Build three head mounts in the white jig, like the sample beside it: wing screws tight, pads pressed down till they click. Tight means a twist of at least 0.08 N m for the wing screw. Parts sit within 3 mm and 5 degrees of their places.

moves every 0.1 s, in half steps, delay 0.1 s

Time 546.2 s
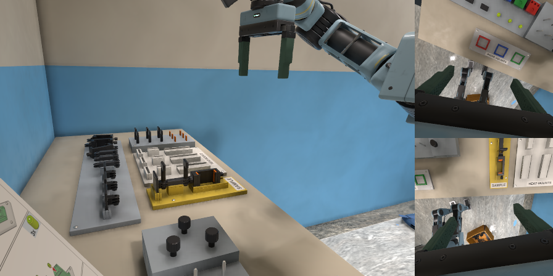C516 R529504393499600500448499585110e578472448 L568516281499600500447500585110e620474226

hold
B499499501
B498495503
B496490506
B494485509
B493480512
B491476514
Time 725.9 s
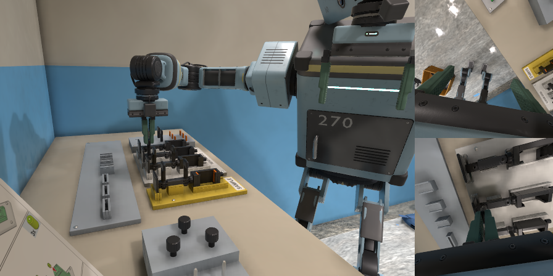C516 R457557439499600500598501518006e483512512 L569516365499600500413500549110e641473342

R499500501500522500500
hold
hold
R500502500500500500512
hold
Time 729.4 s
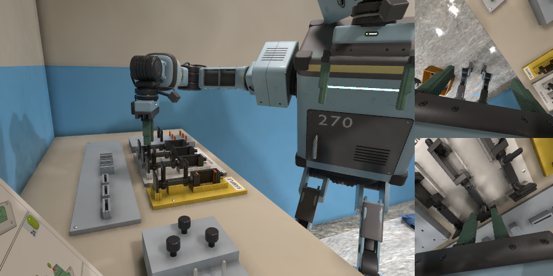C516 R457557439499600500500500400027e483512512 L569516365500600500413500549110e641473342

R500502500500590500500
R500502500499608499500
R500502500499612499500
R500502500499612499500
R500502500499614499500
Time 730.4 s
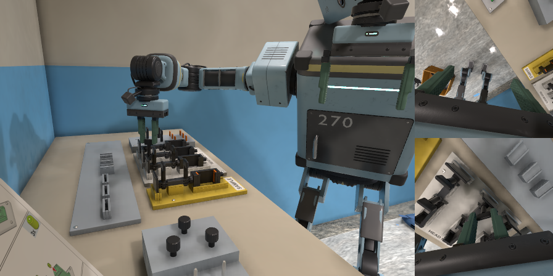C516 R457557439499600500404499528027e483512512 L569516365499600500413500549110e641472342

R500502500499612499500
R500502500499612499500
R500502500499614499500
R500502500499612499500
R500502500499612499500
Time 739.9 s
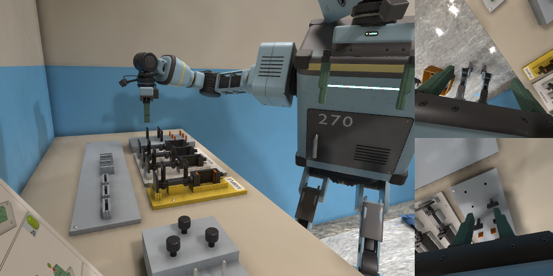C516 R443553497500600500472500596038e506519538 L569516365499600500413500549110e641472342

R499514507
hold
hold
hold
R499510499e497510497
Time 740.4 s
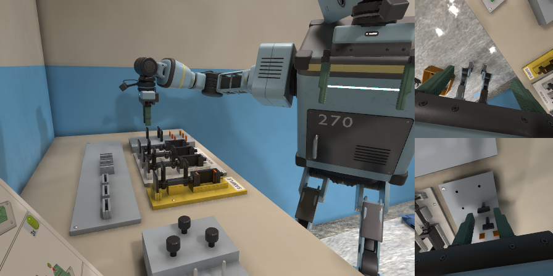C516 R442556500499600500463500593038e507520540 L569516365499600500413500549110e641472342

R499518499
R500524500499500499500
R500528500
R500524500
R500514500
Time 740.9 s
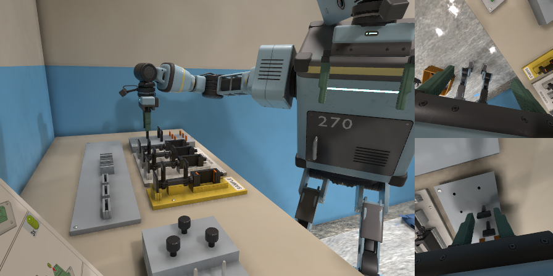C516 R442563500500600500463500593038e508522540 L569516365500600500413500549110e641473342

R500506500
hold
hold
R500500500500500500462
hold
hold
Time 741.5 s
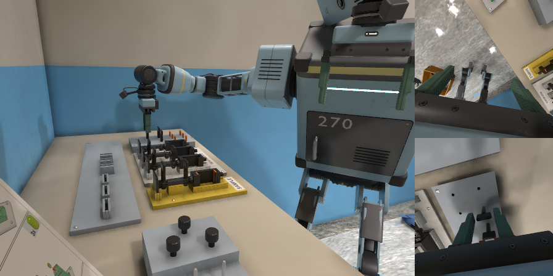C516 R441564500499600500463500593028e508523540 L569516365500600500413500549110e641473342

hold
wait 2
R500492500
R500482500
R499470499
R501462496
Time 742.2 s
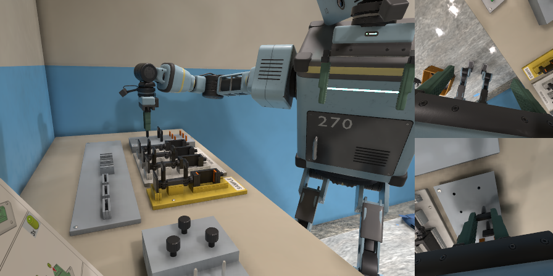C516 R441560500499600499463500593027e507522539 L569516365500600500413500549110e641473342

R508462483e492480497
R518466465e494474500
R530470442e486480492
R537474424e480488486
R541480416
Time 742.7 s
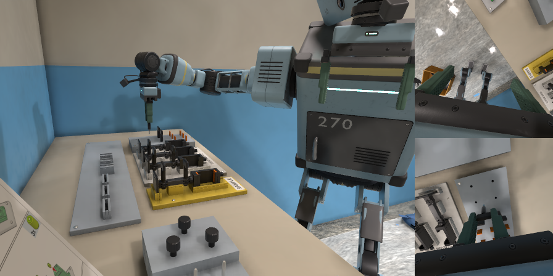C516 R448551488499600500463500593027e504517538 L569516365500600500413500549110e641474342

R542486415500500500500
R542488412
R544492414
R544494414
R542496412e465478462
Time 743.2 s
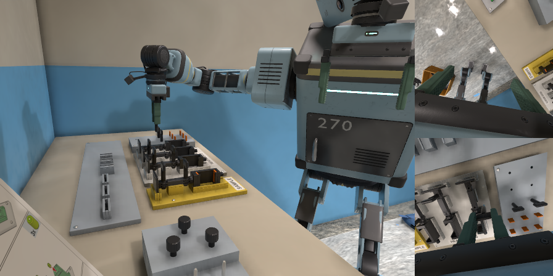C516 R458548467499600500463499593027e498516532 L569516365500600500413500549110e641474342

R542500412e463478455
R542508418e465486451
R534516435
R524520453
R513518476
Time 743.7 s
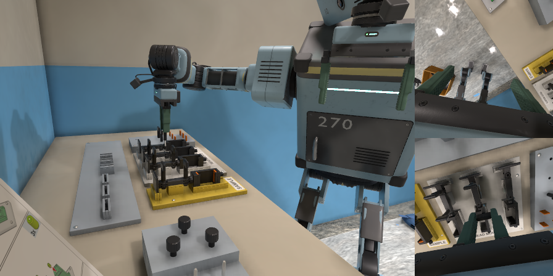C516 R469550446499600501463499593027e488512520 L569516365500600500413500549110e641473342

R501510493
R499504499500500500500
hold
hold
hold
hold
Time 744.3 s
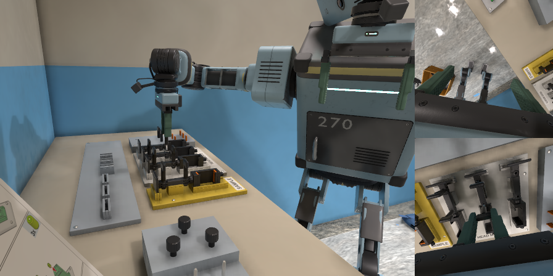C516 R470552444499600501463499593027e487512518 L569516365500600500413500549110e641473342

R501504501499500499500
R501508501
R499510501
R499510501
R500512500
R501512499
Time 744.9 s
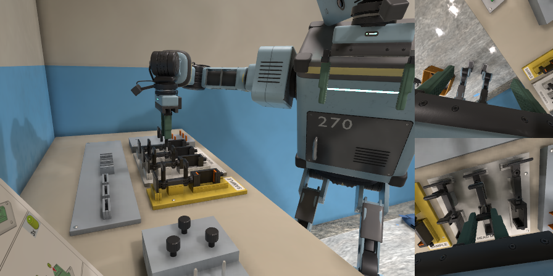C516 R470554444499600500463500593027e487512519 L569516365500600500413500549110e641473342

R500510500
R500510500
R500512500
R501508501
hold
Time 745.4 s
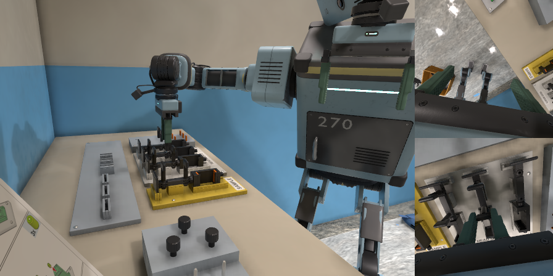C516 R470557444499600500463500593027e487512519 L569516365500600500413500549110e641473342

R500500500
hold
hold
R500500500500530500500
R500502500500568500500
R500502500500590500500
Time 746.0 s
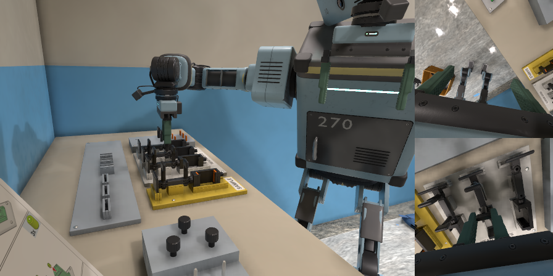C516 R470557444499600500479500598027e487512519 L569516365500600500413500549110e641473342

R500500500500596500500
R500500500500596500500
R500500500499596499500
R500500500499596499500e499494501
R500500500500596500500
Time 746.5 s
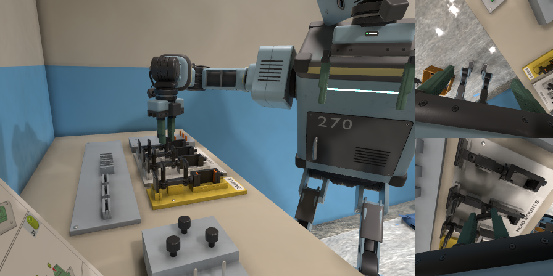C516 R470557444500600500571500571027e487512519 L569516365500600500413500549110e641473342

R500502500500596500500
R499500501500596500510
R499500501500568500507
hold
R500500500500470500500
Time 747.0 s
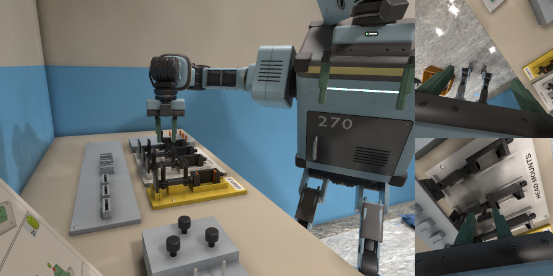C516 R470557444500600500599500512034e487512519 L569516365500600500413500549110e641473342

R500500500500420500500
R500500500500394500500
R500498500500388500500e497496500
R500498500500388500500
R500500500500388500500
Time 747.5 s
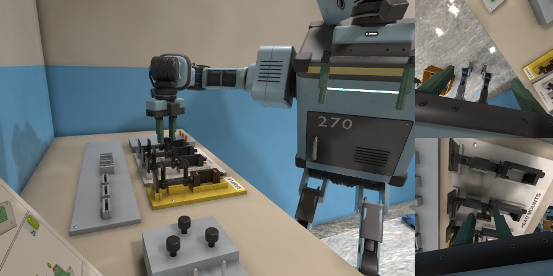C516 R470557444500600500559500581034e488512519 L569516365500600500413500549110e641473342

R500500500500388500500
R500500500500388500500
R500498500500388500500
R500498500501388501500e497494500
R500500500501388501500
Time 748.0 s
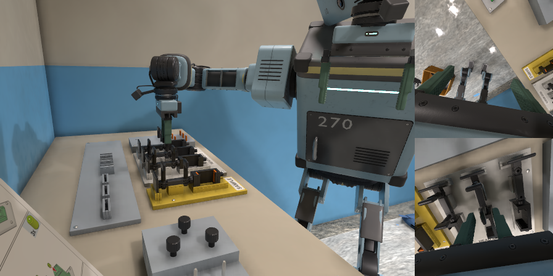C516 R470557444499600500449500586034e487512519 L569516365499600500413500549110e641473342

R501500499500386500500
R500498500500386500500
R500498500500388500500
R500500500500388500500
R500500500500388500500e497496500
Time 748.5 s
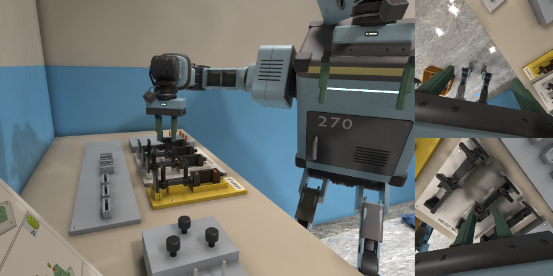C516 R470557444500600500400500506034e487513519 L569516365500600500413500549110e641473342

R500498500501388501500
R500500500501388501500
R500498500500388500500
R500500500500388500489
R500500500500388500500
